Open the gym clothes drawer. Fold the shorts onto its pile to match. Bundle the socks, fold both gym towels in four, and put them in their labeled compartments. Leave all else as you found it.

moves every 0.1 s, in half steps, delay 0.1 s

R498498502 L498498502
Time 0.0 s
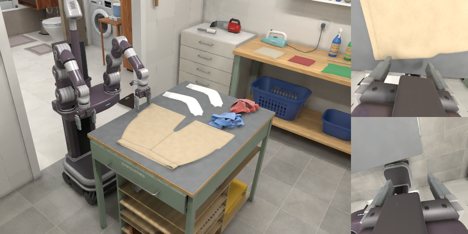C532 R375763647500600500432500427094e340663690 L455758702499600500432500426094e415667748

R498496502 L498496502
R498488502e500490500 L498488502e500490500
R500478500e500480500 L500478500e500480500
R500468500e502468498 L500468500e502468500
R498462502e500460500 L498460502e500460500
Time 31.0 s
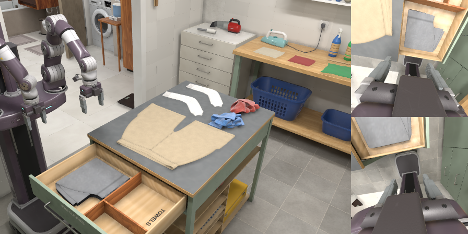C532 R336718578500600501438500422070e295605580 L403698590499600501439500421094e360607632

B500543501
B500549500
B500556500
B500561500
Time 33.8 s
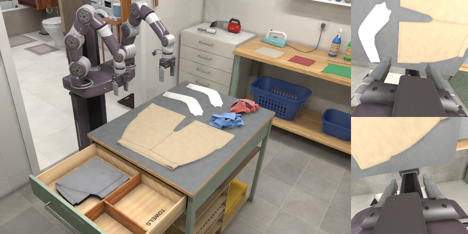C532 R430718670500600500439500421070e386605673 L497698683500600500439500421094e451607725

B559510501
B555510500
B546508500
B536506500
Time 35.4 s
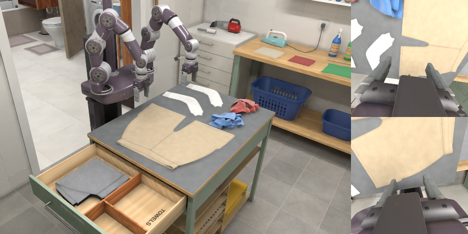C532 R459718655500600500439500421070e417605657 L525698668499600500439500420094e482607709

R516500458498500498497 L531512483498500496495
R528502435498500496500 L548522473495500492500
R535504420496500496500 L559526466493500491497
R536506414496500496500 L563528464493502491500
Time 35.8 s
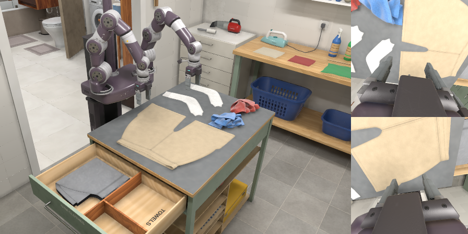C532 R463718645501600500439500421067e420605654 L533702664503600497439500420086e486609706

R538508414495500494500 L563530464493502489497
R536510416495500494500 L561532466491500489500
R536512418493500495497 L559534466491500489496
R536514418493502495500 L555534467491500489500
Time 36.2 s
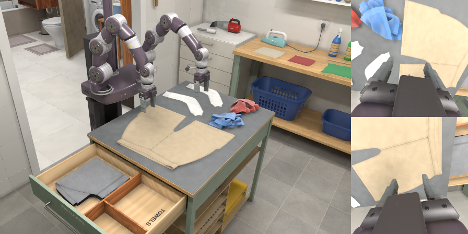C532 R471721627504600498439501421067e427608647 L546709656509599492439499421079e494616701

R537516420 L555536467493502489497
R537518422496500496500 L555538469493502489500
R537520424495500494497 L553538469491500489497
R539520424493500495500 L551540469491500489500
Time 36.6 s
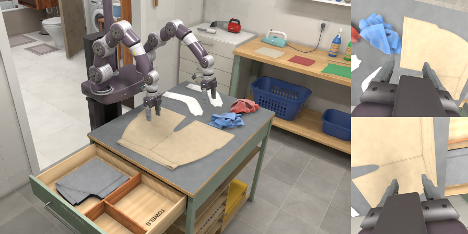C532 R479725610507600495438500421061e435613638 L558717649516598488438500421073e502624695

R539520426493500495500 L549540469493500489497
R539522428495500494500 L548542471493500489500
R538524430495500494497 L548542471491500489495
R538526432 L546544472491502491500
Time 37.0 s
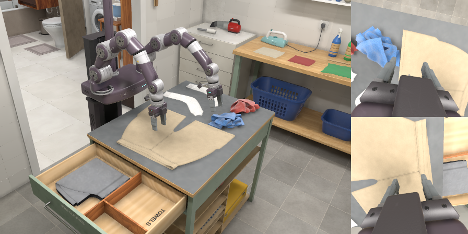C532 R487729595510599493438501421058e442621629 L569726643523596483438500421065e509634691

R540530432496500496497 L544546472493502493496
R540536434 L542548472493500493500
R540544436 L540550472493500491495
R540548438498500496500 L538552474493500491500
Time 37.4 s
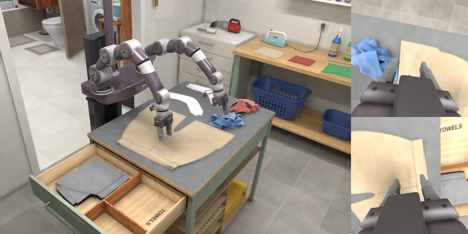C532 R496737581511599491438500421055e448631620 L578736636527594478438500422056e515645687

R539554440498500496496 L538554474493500493496
R539556442496500496500 L536556477493500493500
R539558446 L534554477495500492500
R532546457 L526544481495500492500
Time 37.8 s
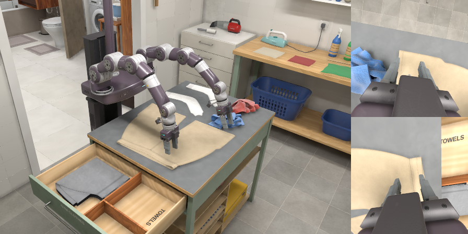C532 R504748568513599490438500421051e454646611 L586748631531591475438500422052e519660684

R521534470 L517532488
R509516485 L508514495
L500502500498500498497
L496496502498500498497
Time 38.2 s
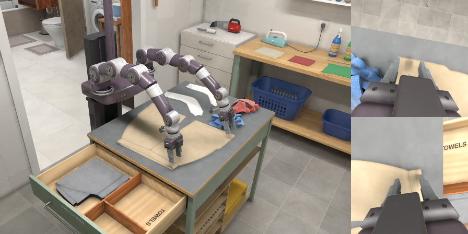C532 R508755563513599490438500421051e457658607 L590754628534590473438500422052e521671683

hold
R500498502500500498500 L498498502
hold
R498498500
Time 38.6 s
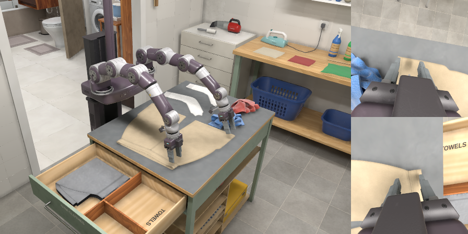C532 R508755563514599490438500421051e457658607 L590754628534590473438500422049e521671683

hold
hold
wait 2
L496496502
R498496504
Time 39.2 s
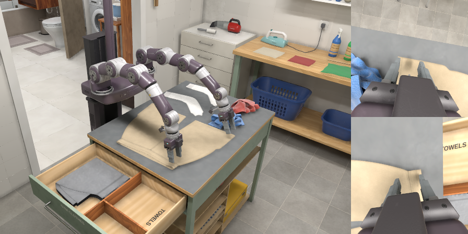C532 R508755563514599490438500421051e457658607 L590754628534590473438500422049e521671683

hold
hold
hold
R502508500 L500506502
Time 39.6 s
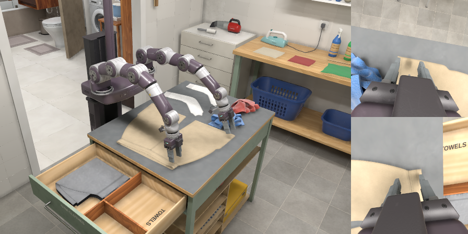C532 R508754563514598490438500421051e457657607 L589754629534590473438500422049e521670683

R504518498 L502516500
R506526497 L506526497
R506528497 L506528497
R504526498 L502528500
